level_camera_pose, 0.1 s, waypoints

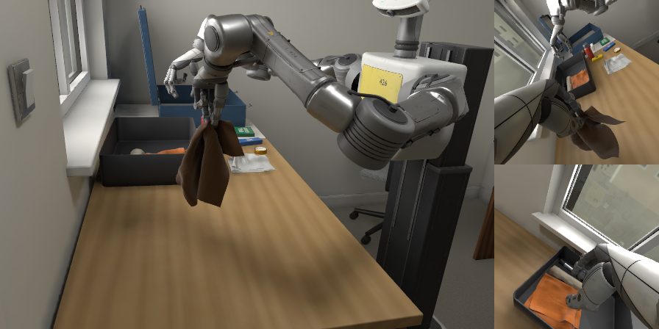R -194 272 1326, 3 100 -9, -95 0 -31, 41, tips 14 22 134, 26 79 135, 7 79 135, -11 43 71. L -70 258 942, 0 100 0, 43 0 -90, 0, tips 18 -46 132, 25 -62 135, 7 -59 135, -11 -46 60. Base. Camera 551, 2 36 93, 100 -5 0
R451568581503600491405500469041t500500500i500500500m500500500r500500500 L482564485500600500543500410000t500500500i500500500m500500500r500500500 B500500500

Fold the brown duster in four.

R451568576504599489405500469044t500499500i500501500m500502500r500500499 L481564485500600500552500415000t502478490i497515494m499512494
